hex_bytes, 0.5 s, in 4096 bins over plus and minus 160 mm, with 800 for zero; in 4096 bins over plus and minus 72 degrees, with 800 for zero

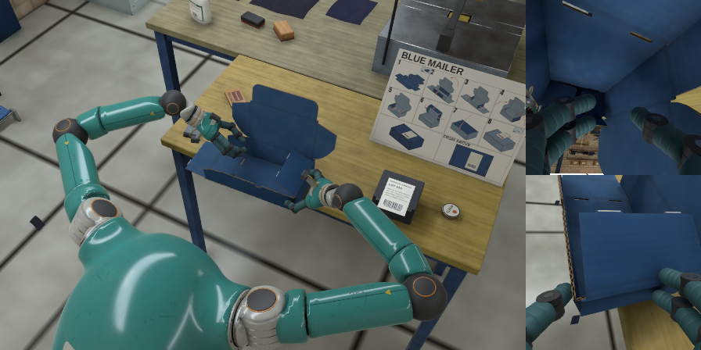R 87 1112 874, -46 65 61, 61 -27 75, 78, tips 0 -47 145, 12 51 145, -12 45 146. L -79 1076 1020, 77 63 -10, 7 7 99, 33, tips 0 25 145, 12 -25 147, -12 -24 147. Base. Camera 1976, -1 77 64, 100 1 0

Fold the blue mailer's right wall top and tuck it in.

8008008008008008006998008008008008008008008008003FA5D7C6978280C6B4ED28007787DA8008627E98008627E9800800800
